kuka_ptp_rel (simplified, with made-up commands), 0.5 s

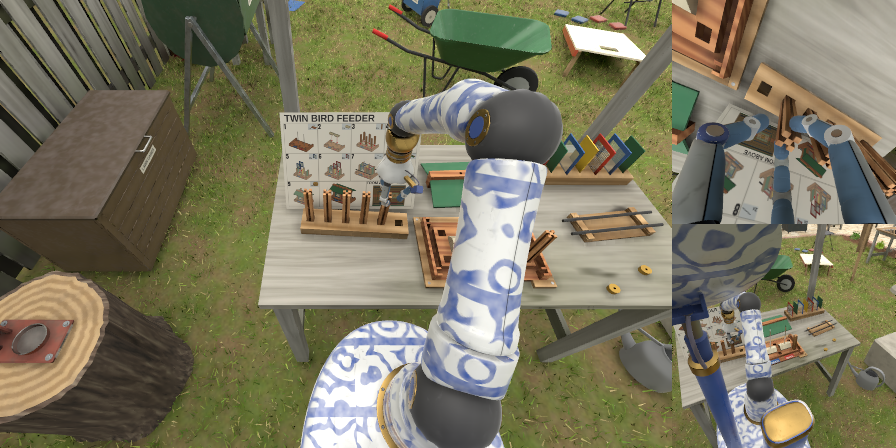R joints 15 41 22 90 -18 52 -74, 575 2 948, 0 0 -100, 5 100 0, 26, tips 0 -28 147, 16 7 147, -16 6 147. Torso joints 578. Base. Head 0 54. Camera 13 151 1593, 59 0 -81, 0 -100 0

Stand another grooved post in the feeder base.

PTP_REL {A1 0.65, A2 -2.53, A3 0.85, A4 -1.16, A5 1.12, A6 3.58, A7 -0.94}
GRIP(11.0)
